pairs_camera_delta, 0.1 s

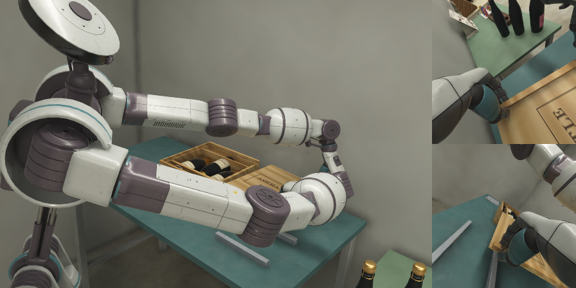R 251 247 1499, -25 78 58, -63 -58 52, 11, tips 23 43 153, 29 75 155, 6 75 155. L 433 188 1659, -25 78 57, -63 -58 52, 12, tips 21 -42 153, 30 -74 154, 6 -74 154. Base. Camera 930, 4 -92 -38

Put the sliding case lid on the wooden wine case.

R: position x=+0 y=-1 z=+1 rotation rx=+0.3 ry=+0.1 rz=+0.2 grip=-11 thumb thumb_x=+0 thumb_y=+18 thumb_z=-6 index index_x=+0 index_y=-14 index_z=-5 middle middle_x=+0 middle_y=-7 middle_z=-3 | L: position x=-1 y=+1 z=-1 rotation rx=+0.3 ry=-0.1 rz=+0.5 grip=-11 thumb thumb_x=+4 thumb_y=-23 thumb_z=-8 index index_x=-1 index_y=+14 index_z=-5 middle middle_x=+1 middle_y=+7 middle_z=-3 | base forward=+0 left=+0 turn_left=+0.0
